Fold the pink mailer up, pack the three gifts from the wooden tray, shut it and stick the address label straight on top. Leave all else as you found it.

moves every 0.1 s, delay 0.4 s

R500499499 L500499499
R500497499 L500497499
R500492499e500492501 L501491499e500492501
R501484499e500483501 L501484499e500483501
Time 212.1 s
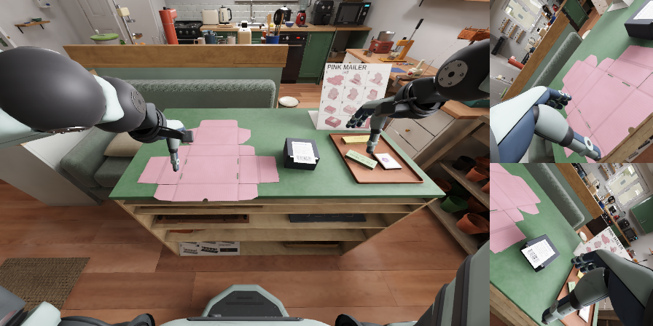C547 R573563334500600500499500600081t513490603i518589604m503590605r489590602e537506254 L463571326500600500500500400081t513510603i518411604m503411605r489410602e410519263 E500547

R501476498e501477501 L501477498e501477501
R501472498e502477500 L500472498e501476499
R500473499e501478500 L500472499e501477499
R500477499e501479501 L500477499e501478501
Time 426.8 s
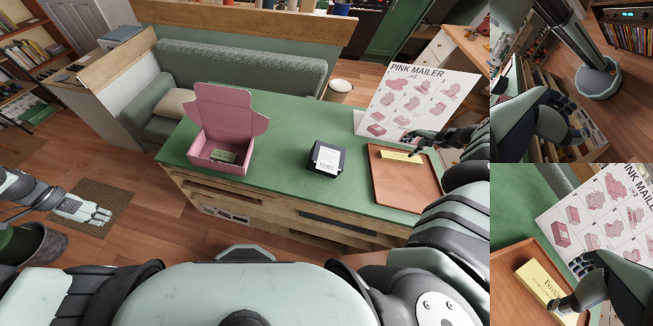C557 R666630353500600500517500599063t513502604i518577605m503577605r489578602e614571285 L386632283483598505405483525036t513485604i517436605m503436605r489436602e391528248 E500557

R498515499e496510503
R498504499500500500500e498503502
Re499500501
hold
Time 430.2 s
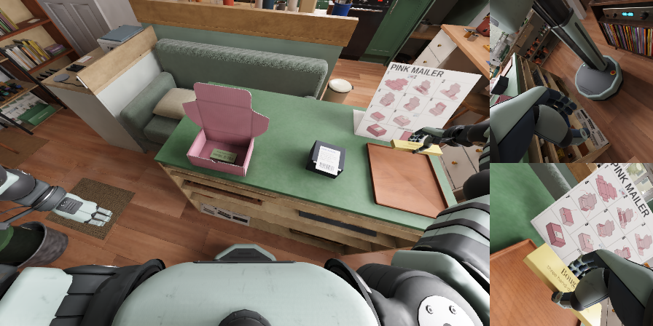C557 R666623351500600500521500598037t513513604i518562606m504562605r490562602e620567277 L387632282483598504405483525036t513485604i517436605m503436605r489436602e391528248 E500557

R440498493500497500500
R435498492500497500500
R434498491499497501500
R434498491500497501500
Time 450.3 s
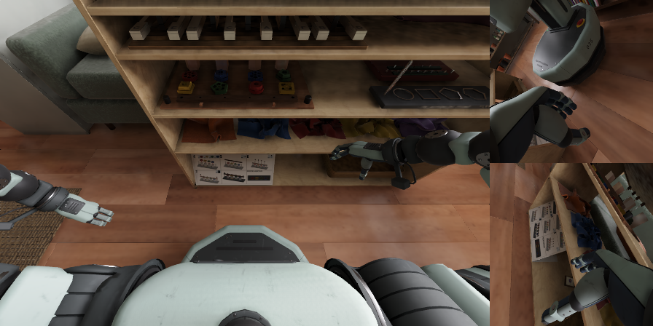C557 R583609319500600500435500576081t513489603i517587605m503590605r489590603e631570246 L386633283483598504405483525036t513485604i517436605m503436605r489436602e391529249 E500557

R500523500e500522500 L500523500e500523501
R500521500e500522500 L500522499e500522500
R500521499e500522500 L500521500e500522500
R500520499e500522500 L501520500e500521500
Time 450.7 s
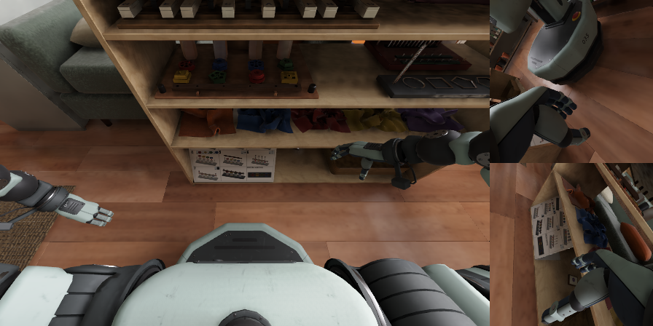C557 R582609319500600500435500576081t513489603i517587605m503590605r489590603e631570246 L386633283483598504405483525036t513485604i517436605m503436605r489436602e391529249 E500557

R500519499e500521500 L500519500e501520500
R500515500e500519501 L500515499e502518498
R501512500e500514501 L500511500e502514498
R501507500e500509501 L500507500e501509500
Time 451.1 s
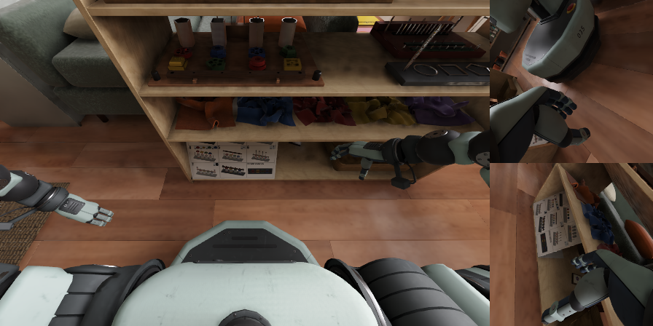C557 R583609319500600500435500576081t513489603i517587605m503590605r489590603e630570246 L386633283483598505405483525036t513485604i517436605m503436605r489436602e391529249 E500557

L500504500
hold
hold
R500501499
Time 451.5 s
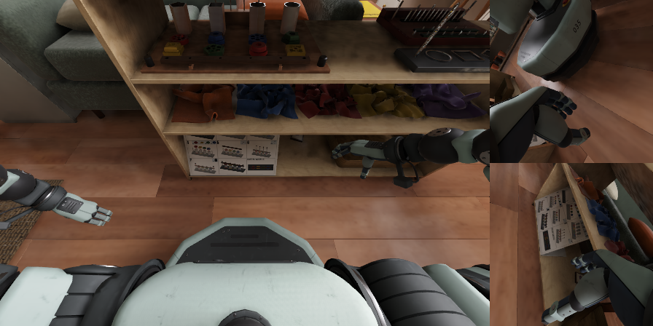C557 R583607319500600500435500576081t513489603i517587605m503590605r489590603e630569246 L387632283483599504405483525036t513485604i517436605m503436605r489436602e391528248 E500557

hold
hold
Rt509505502i501505498m500501500
Rt535526500i502512495m500508498r500505498
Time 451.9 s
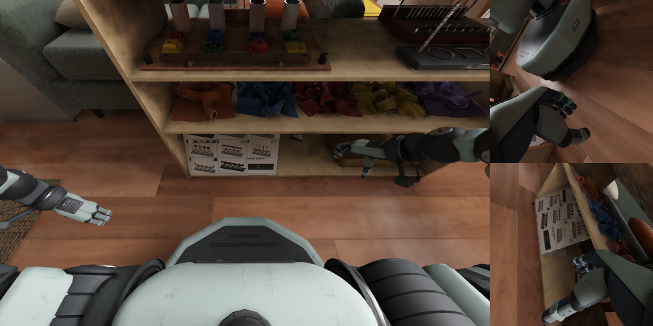C557 R583607319500600500435500576081t513489603i517587605m503590605r489590603e630569246 L387632283483598504405483525036t513485604i517436605m503436605r489436602e391528248 E500557

Rt550552487i504525485m500522494r499510496
R500500500t541573470i504530478m500530487r497524487
Rt506576460i503522482m500525487r496525484
Rt487553469m500516489r497518487
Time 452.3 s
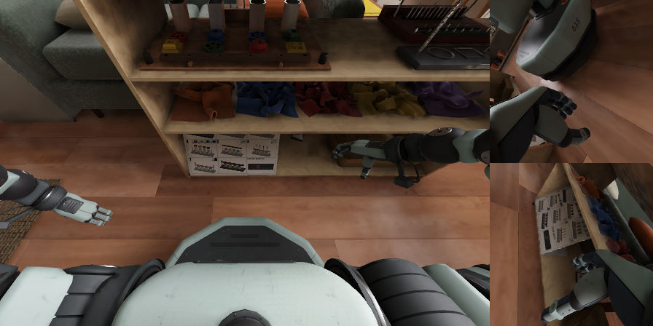C557 R583607319500600500435500576081t517491604i518588605m503590605r489590602e630569246 L387632283483598504405483525036t513485604i517436605m503436605r489436602e391528248 E500557

Ri501505495m500508493r498510491
Rt489509495i501501498m501502498
Rt497502500i499482509m501488507r500496503
Rt502498502i498461509m501466512r502476512
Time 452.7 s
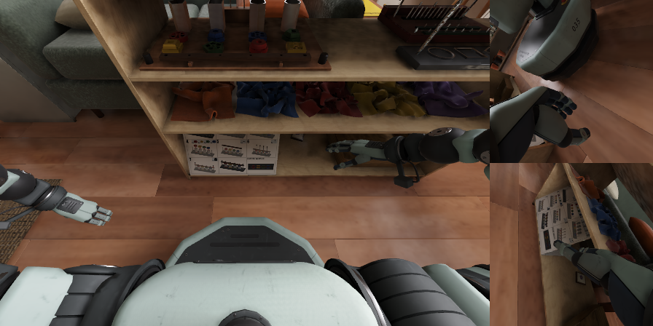C557 R583607319500600500435500576036t565570572i521616587m503621593r486615589e630569246 L387632283483598504405483525036t513485604i517436605m503436605r489436602e391528248 E500557

Rt502496503i498456502m500456506r503457510
Rt504496503i499468494m500460496r503454500
Rt502498501i499485494m500476493r502470495
Rt502498501
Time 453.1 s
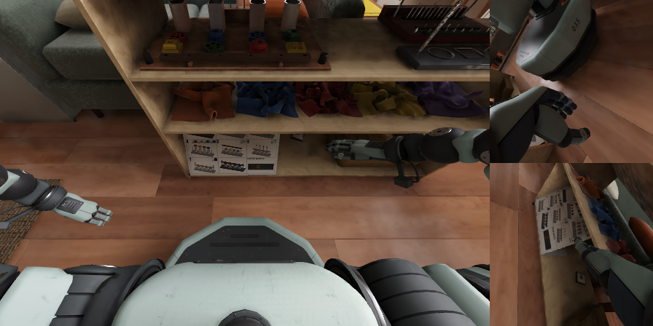C557 R583607319500600500435500576016t550585564i521608591m504619593r485618587e630569246 L387632283483598504405483525036t513485604i517436605m503436605r489436602e391528248 E500557

Rm500496499r500495497
R500501500
R499517501504508501500
R497537502508518502500
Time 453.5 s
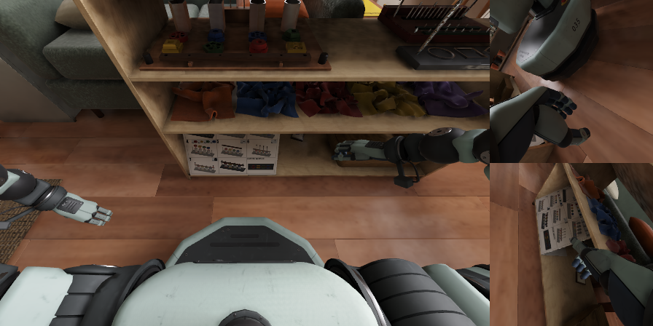C557 R583607319500600500435500576000t553582567i520569589m504573594r489569591e630569246 L387632283483598504405483525036t513485604i517436605m503436605r489436602e391528248 E500557

R496549503510523503500
R496551504511524503500
R496551504512524503500
R495550503512525503500e491535475
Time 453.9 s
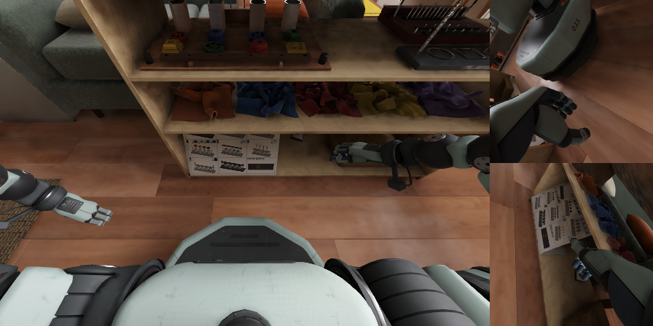C557 R582612319499600503441497581000t554580567i519568588m504571593r489566589e631572245 L387632283483598504405483525036t513485604i517436605m503436605r489436602e391528248 E500557

R496547503511524502500e487541476
R497543503510521502500e475556472
R497540503510520502500
R497539504510519502500
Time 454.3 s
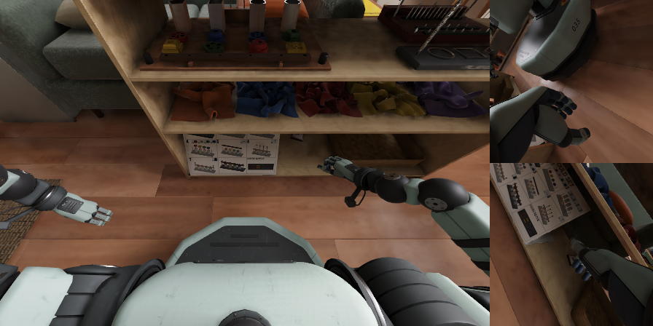C557 R581633321499598519472482594000t554580567i519568588m504571593r489566589e629586235 L387632283483598505405483525036t513485604i517436605m503436605r489436602e391528249 E500557

R497538504509519502500
R498529502506514501500e444546485
R499515500503507499500e475518496
Re494504500
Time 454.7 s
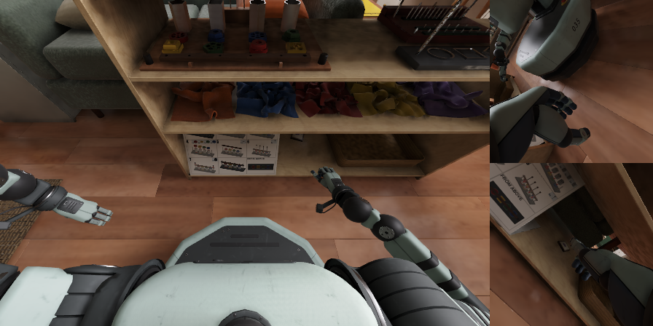C557 R579651323503595531503469595000t554580567i519568588m504571593r489566589e619609224 L387632283483598505405483525036t513485604i517436605m503436605r489436602e391528249 E500557

hold
hold
hold
R501499501
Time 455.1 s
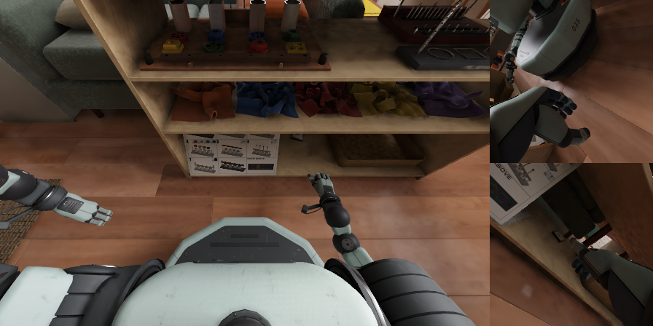C557 R579661323507593536519463591000t554580567i519568588m504571593r489566589e598629216 L387632283483598504405483525036t513485604i517436605m503436605r489436602e391528249 E500557

R501499502
hold
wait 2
B503496504
B511486516
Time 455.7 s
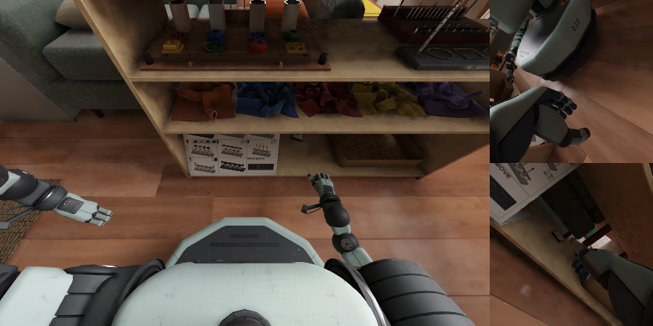C557 R579661324508593537518463591000t554580567i519568588m504571593r489566589e598629216 L387632283483599504405483525036t513485604i517436605m503436605r489436602e391528249 E500557

B521474530
B530463542
B535458549
L500499500 B535458550
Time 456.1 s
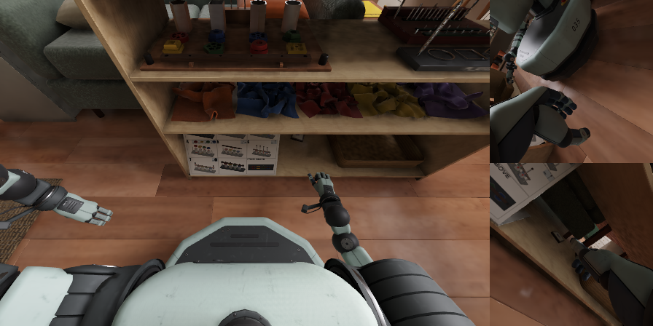C557 R579660324508593537518462591000t554580567i519568588m504571593r489566589e598629215 L387632283484599505405483525036t513485604i517436605m503436605r489436602e391528249 E500557

B531463544
B523472533
B512485518
hold
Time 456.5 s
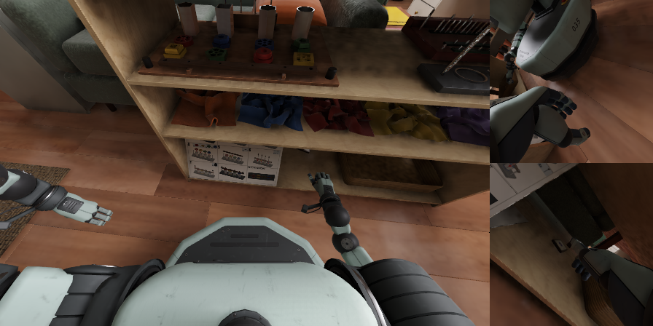C557 R579661324508593537518463591000t554580567i519568588m504571593r489566589e595629212 L387632283483598505405483525036t513485604i517436605m503436605r489436602e389528249 E500557

hold
hold
hold
hold
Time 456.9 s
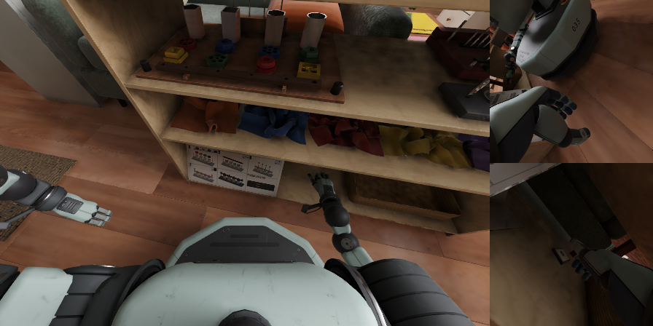C557 R579661323508593536518463591000t554580567i519568588m504571593r489566589e597629216 L386632283483598504405483525036t513485604i517436605m503436605r489436602e391528248 E500557

R500500502
R503500513e513497517
R505500526e524493532
R507500532e526490540
R507500530e521489536
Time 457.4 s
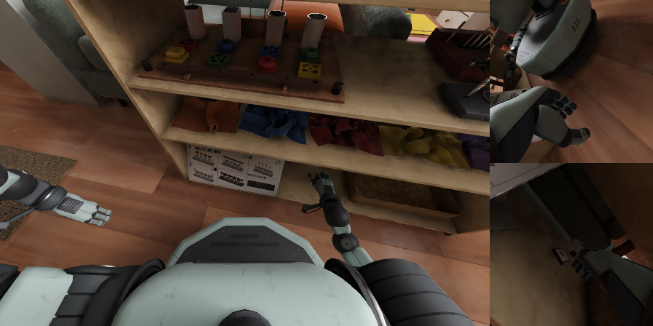C557 R579661324508593537518463591000t554580567i519568588m504571593r489566589e598629216 L387632283483598504405483525036t513485604i517436605m503436605r489436602e391528249 E500557

R505500519e513492523
R502500507
hold
R500499500
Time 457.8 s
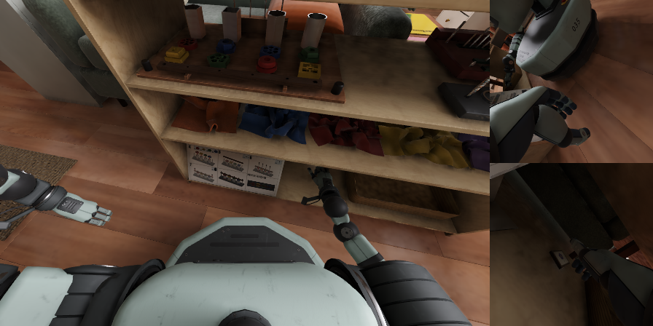C557 R581661333508593537518462591000t554580567i519568588m504571593r489566589e605627227 L387632283483599504405483525036t513485604i517436605m503436605r489436602e391528249 E500557

R500500500
R500504500e500505500 L500504500e500505500
R500510500e500511500 L500510500e500511500
R500514500e500515500 L500514500e500515500
R500510500e500512500 L500510500e500511500
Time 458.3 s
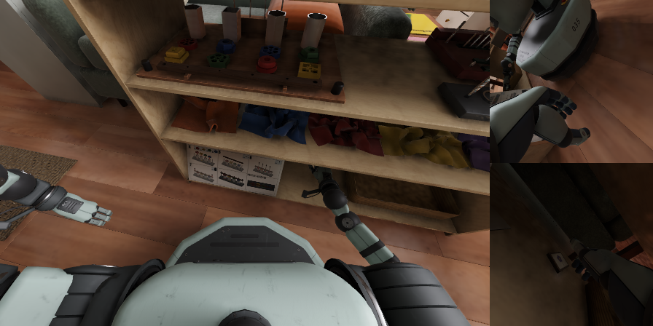C557 R582661338508593537518462591000t554580567i519568588m504571593r489566589e608625233 L387632283483598504405483525036t513485604i517436605m503436605r489436602e391528249 E500557

hold
hold
hold
hold
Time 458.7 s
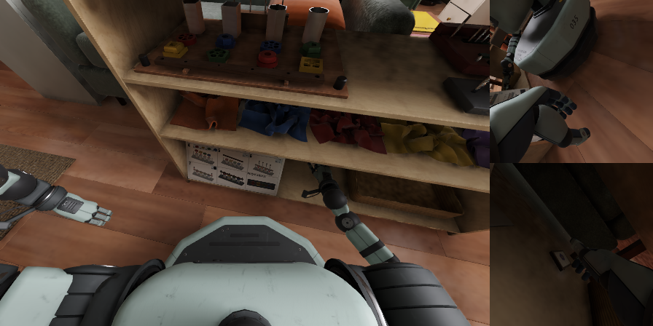C557 R582661338508593537518462591000t554580567i519568588m504571593r489566589e608625233 L387632283483599504405483525036t513485604i517436605m503436605r489436602e391528249 E500557

hold
R500500499
R502500498 B500500502
R503500496500501500500 B501499505
R504500494500502500500 B502499507
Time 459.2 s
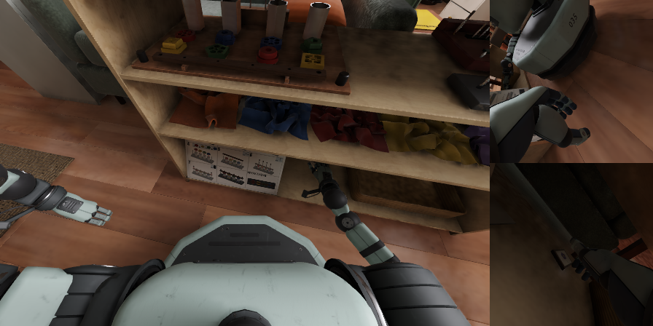C557 R582661338508593537518462591000t554580567i519568588m504571593r489566589e608625233 L387632283483598505405483525036t513485604i517436605m503436605r489436602e391528249 E500557

R506500491500502500500 B503498509
R508499490500503500500 B504498512
R508500488500503501500 B504497515
R509500486500503500500 B505497517
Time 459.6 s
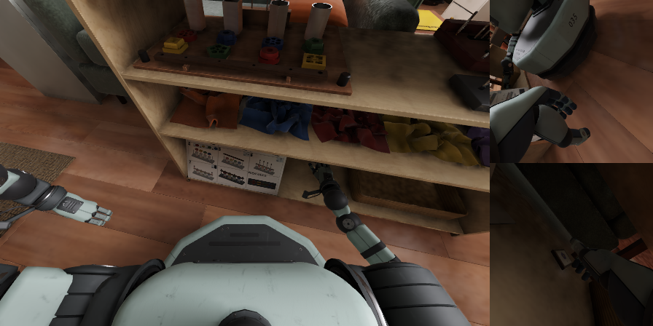C557 R583661337508593537519462591000t554580567i519568588m504571593r489566589e609625232 L387632283483598505405483525036t513485604i517436605m503436605r489436602e391528249 E500557

R511500484500503500500 B505497518
R511500483500504500500e501494484 B506497520
R511499482500505500500e500495483 B506496522
R512500480500505500500e500493482 B506496523
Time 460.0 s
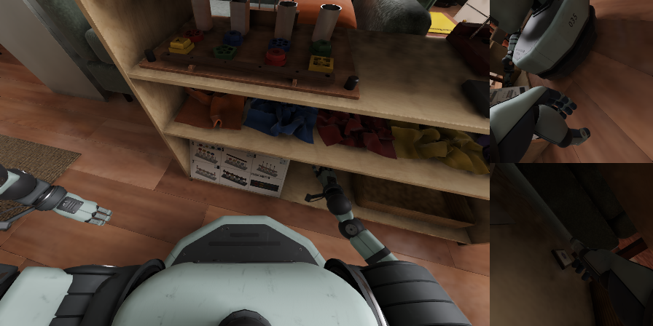C557 R586661332509593536523463590000t554580567i519568588m504571593r489566589e610623228 L387632283483599504405483525036t513485604i517436605m503436605r489436602e391528249 E500557

R512500479500505500500e501491482 B506496523
R512500479500505500500e500491482 B507496524
R511500479500505500500e499492482 B507496525
R511500478500505500500e498492481 B507496525
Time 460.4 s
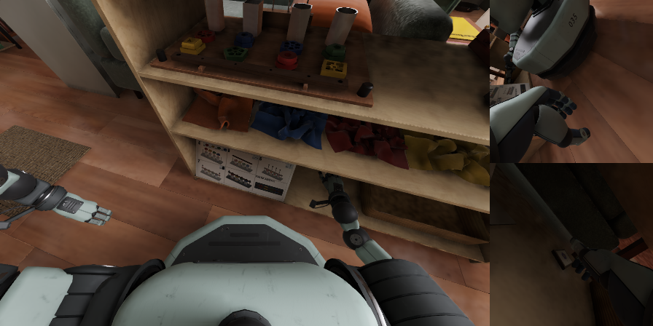C557 R591661325511593536528463588000t554580567i519568588m504571593r489566589e611619221 L387632283483599504405483525036t513485604i517436605m503436605r489436602e391528249 E500557

R510500478500504500500 B507496524
R510500479500504500500 B507495523
R510500480500505500500 B506496522
R509500480500505500500 B506496521
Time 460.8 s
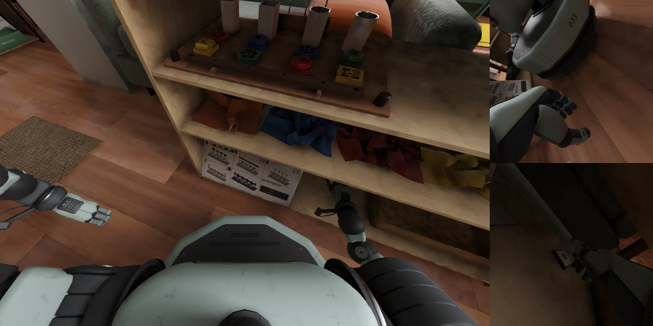C557 R595661316514593535534463586000t554580567i519568588m504571593r489566589e611616213 L386632283483598504405483525036t513485604i517436605m503436605r489436602e391528249 E500557

R508500481500504500500 L500500499 B506497520
R506500483500503500500 B505497518
R505500485500503500500 B504497516
R505500487500503500500 B504497514
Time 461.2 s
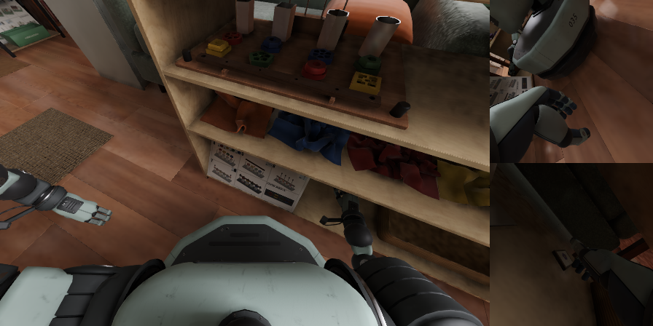C557 R600661307516593534540463584000t554580567i519568588m504571593r489566589e611611207 L386632283483598505405483525036t513485604i517436605m503436605r489436602e391528249 E500557

R504500489500502500500e493498489 B504498512
R503500491500502500500e494499491 B503499509
R502500494 B501499507
R501500497
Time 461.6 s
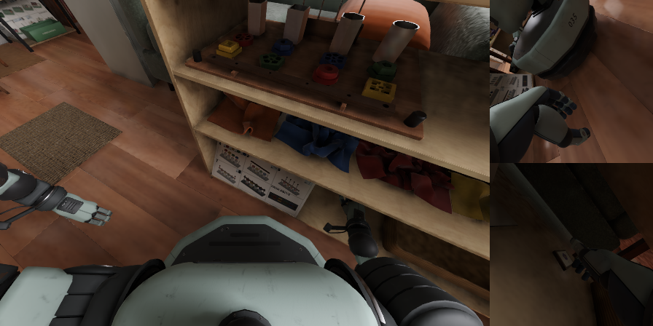C557 R602661300517593533544463582000t554580567i519568588m504571593r489566589e610608201 L387632283483598505405483525036t513485604i517436605m503436605r489436602e391528249 E500557

hold
hold
R508504512e515497518
R516509525e524496532
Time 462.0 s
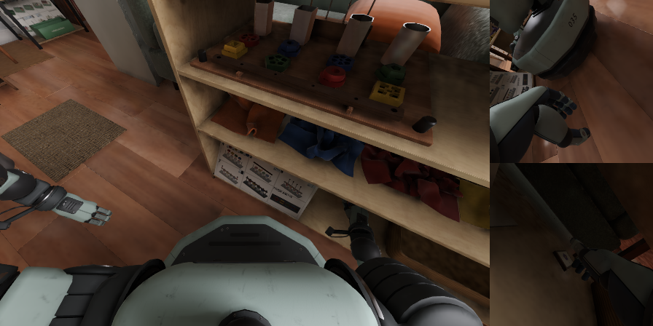C557 R604661297518593532546463581000t554580567i519568588m504571593r489566589e608607199 L387632283483599504405483525036t513485604i517436605m503436605r489436602e391528249 E500557

R520510531
R520510530500501500500
R520510530
R518509529
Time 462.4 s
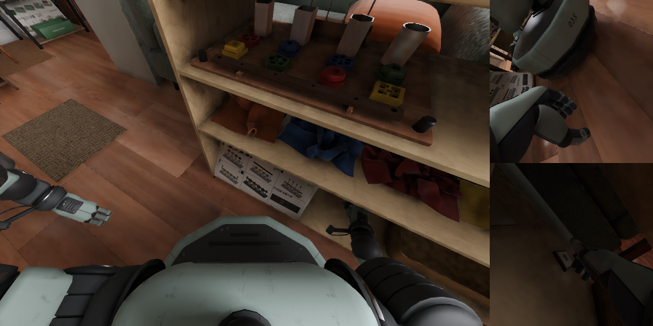C557 R606662300518593533546463581000t554580567i519568588m504571593r489566589e610606201 L387632283483598505405483525036t513485604i517436605m503436605r489436602e391528249 E500557

R511505518
R504502506
R500500500
hold
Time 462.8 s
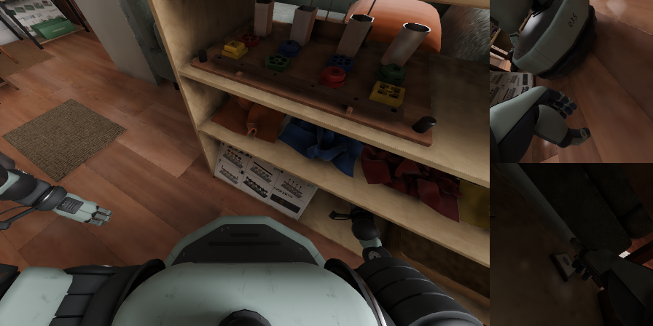C557 R614667313519593532546463580000t554580567i519568588m504571593r489566589e617606214 L386632283483598504405483525036t513485604i517436605m503436605r489436602e391528249 E500557

hold
hold
hold
R499500500
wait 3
Re494507494
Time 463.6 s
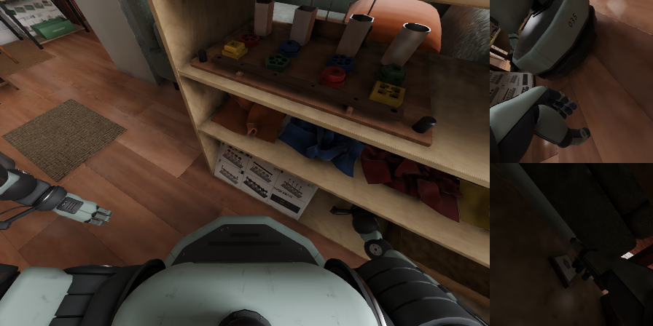C557 R616668316518593532546463580000t554580567i519568588m504571593r489566589e618607218 L386632283483598504405483525036t513485604i517436605m503436605r489436602e391528249 E500557

Re485516488
Re479522484
Re476523485
Re474523487
R500499500e473523489
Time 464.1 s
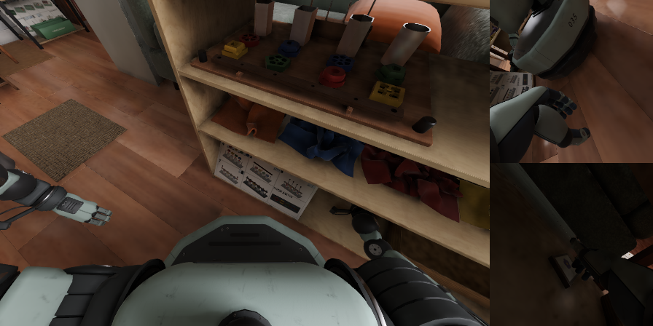C557 R616668316519593532546463580000t554580567i519568588m504571593r489566589e617608217 L386632283483598504405483525036t513485604i517436605m503436605r489436602e391528249 E500557

Re476519492
hold
hold
hold
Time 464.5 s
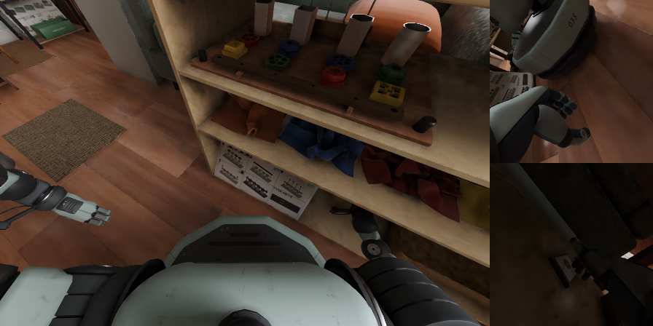C557 R616668316518593532546463580000t554580567i519568588m504571593r489566589e608617211 L386632283483598504405483525036t513485604i517436605m503436605r489436602e391528249 E500557

R507500511e513495512
R513501521e526489525
R516500526e531485531
R516500526e526485531
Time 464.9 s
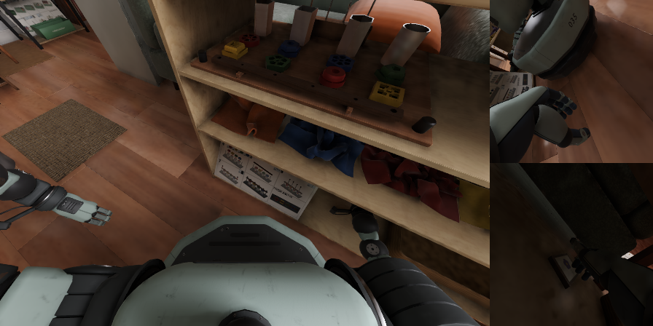C557 R616668316518593532546463581000t554580567i519568588m504571593r489566589e602622209 L387632283483598504405483525036t513485604i517436605m503436605r489436602e391528249 E500557

R517500526e516492528
R517500526
R516501526
R515500526
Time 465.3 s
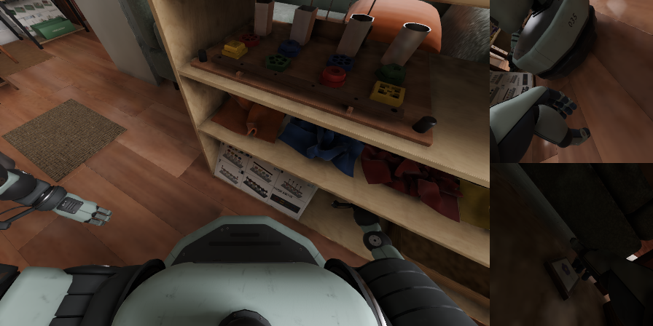C557 R620668323518593532546463580000t554580567i519568588m504571593r489566589e610618217 L386632283483598504405483525036t513485604i517436605m503436605r489436602e391528249 E500557

R512504521
R510507516
R505511508e494509509
R501512503
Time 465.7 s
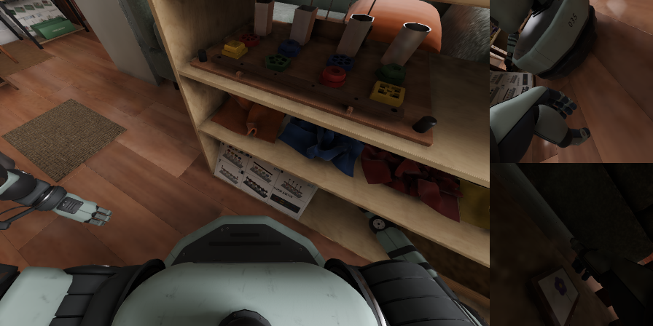C557 R627668334518593532546463580000t554580567i519568588m504571593r489566589e615617228 L386632283483598504405483525036t513485604i517436605m503436605r489436602e391528249 E500557

R500512500
R500510500
R500507499
hold
